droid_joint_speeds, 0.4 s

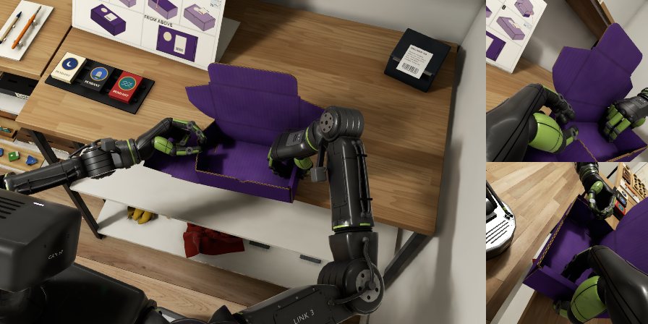R joints 61 40 -48 77 89 -93 -64, 516 -231 51, 1 -14 -99, -5 99 -14, 30, tips 15 20 124, 22 66 124, 5 64 124, -10 42 63, -21 40 57. L joints 28 34 -53 102 11 -4 106, 498 -17 66, 11 -98 -17, -98 -7 -20, 9, tips 18 -37 123, 23 -61 125, 7 -61 125, -10 -40 65, -22 -39 59. Torso joints 364. Base. Camera -35 -328 1068, 46 17 -87, 37 -93 1

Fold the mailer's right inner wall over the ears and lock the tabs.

[0.16, -0.02, 0.12, 0.04, 0.13, -0.14, 0.16, 0.61, -0.001, -0.002, 0.002, 0.002, 0.009, -0.001, 0.003, 0.014, 0.000, 0.000, 0.000, 0.000, 0.001, 0.000, 0.006, 0.05, 0.04, -0.02, 0.08, 0.05, -0.10, 0.03, 0.83, 0.000, 0.000, 0.000, 0.000, 0.000, 0.000, -0.001, 0.002, -0.001, -0.002, 0.000, 0.000, -0.001, 0.000, -0.003, 0.000, 0.000, 0.000, 0.000]
